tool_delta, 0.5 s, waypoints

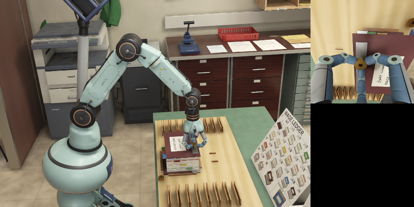R 129 938 1459, 2 100 0, -90 1 44, 20, tips 0 -21 131, 15 6 131, -16 6 131. Base. Camera 1058, -2 44 90, 100 5 0

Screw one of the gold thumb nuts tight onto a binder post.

R496502502499500500485t500514492i490490492m512490491 B500500500
